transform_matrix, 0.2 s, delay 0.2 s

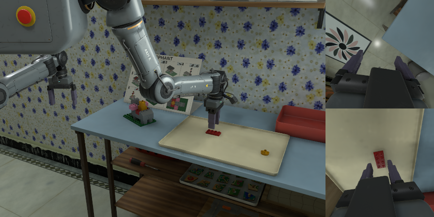R 414 -566 54, 0 0 -100, 91 -41 0, 44. L 446 125 131, 0 0 -100, 0 -100 0, 94. Base. Camera -807 -444 626, 92 8 -38, 8 -100 -1
right matrix: 0.412 0.911 -0.001 0.414 0.911 -0.412 0.004 -0.566 0.003 -0.003 -1.000 0.054; gripper: 0.044
left matrix: 1.000 0.000 0.000 0.446 0.000 -1.000 -0.001 0.125 0.000 0.001 -1.000 0.131; gripper: 0.094
base: 0.000 0.000 0.000

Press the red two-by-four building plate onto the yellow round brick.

right matrix: 0.414 0.910 0.000 0.414 0.910 -0.414 0.000 -0.567 0.000 0.000 -1.000 0.048
left matrix: 1.000 0.000 0.000 0.446 0.000 -1.000 0.000 0.126 0.000 0.000 -1.000 0.131
